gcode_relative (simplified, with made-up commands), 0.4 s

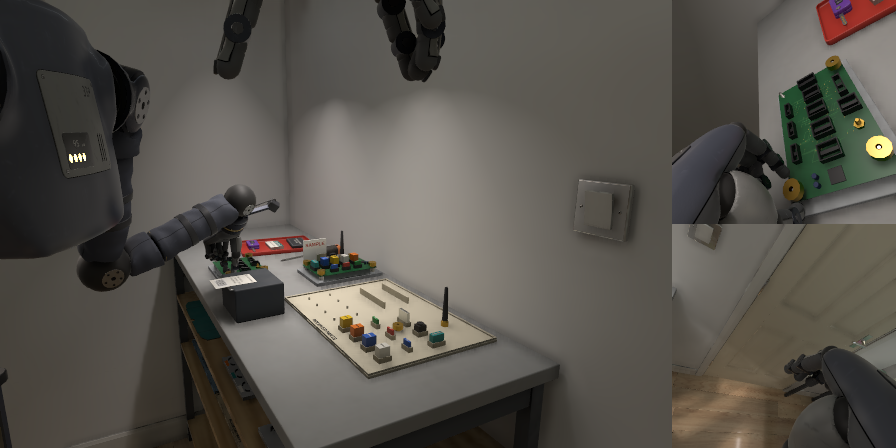R 401 -270 453, 0 0 -100, 100 0 0, 96, tips 15 -12 123, 21 106 124, 4 106 125, -13 107 122, -28 104 102. L 187 563 49, 0 0 -100, 59 -80 0, 16, tips 16 -25 124, 15 -69 126, 6 -43 74, -10 -40 65, -21 -39 59. Base. Camera 390 -574 414, 6 97 -21, 100 -6 0

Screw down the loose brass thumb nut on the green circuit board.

T2 G91 G1 X0.1 Y-0.4 Z-3.2 A-0.3 B-0.2 C3.3 S15.0
T2 M100 (thumb) -0.4 -1.1 0.0
T2 M100 (index) 0.2 1.9 -0.4
